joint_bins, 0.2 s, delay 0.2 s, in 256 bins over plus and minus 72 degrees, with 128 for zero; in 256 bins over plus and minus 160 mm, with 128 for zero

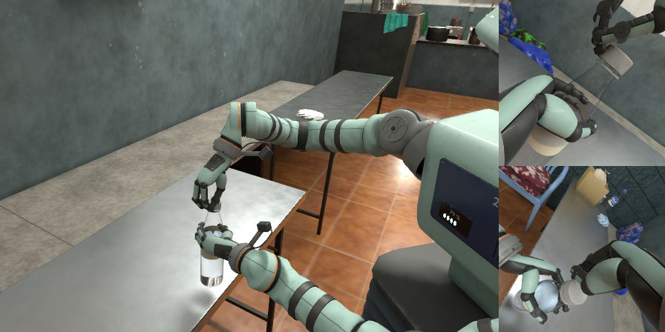R joints 37 66 -9 116 98 -94 42, 500 -287 968, 1 0 -100, 89 46 1, 0, tips 25 48 96, 17 45 103, 3 46 104. L joints 57 -12 -51 54 -5 -8 124, 490 -318 885, -10 -98 -15, -99 10 -1, 23, tips 13 -24 103, 19 -65 107, 4 -54 104. Torso joints 212. Camera 602 329 1390, -26 -85 -46, -96 27 4

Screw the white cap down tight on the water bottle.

129 128 128 128 128 128 128 0 129 128 127 128 129 129 128 127 128 128 127 128 129 128 126 127 25 128 128 128 128 128 128 128 128 128 128
